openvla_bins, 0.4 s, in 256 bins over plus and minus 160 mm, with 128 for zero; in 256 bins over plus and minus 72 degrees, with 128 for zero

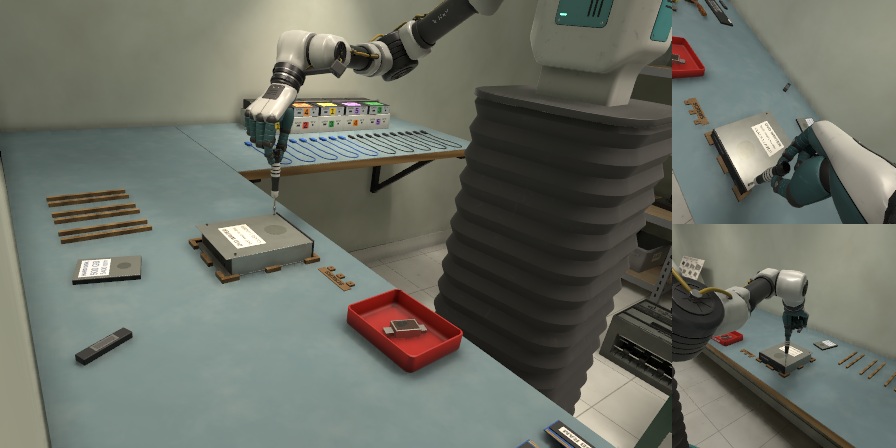R -120 -132 942, -6 93 37, -45 30 -84, 3, tips 15 33 124, 16 60 125, 6 43 71, -10 41 63, -21 39 57. Base. Camera 1226, 9 -91 -40

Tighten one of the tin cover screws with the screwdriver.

128 130 129 128 128 128 0 128 131 126 129 124 125 128 128 125 128 128 125 128 129 127 128 128 128
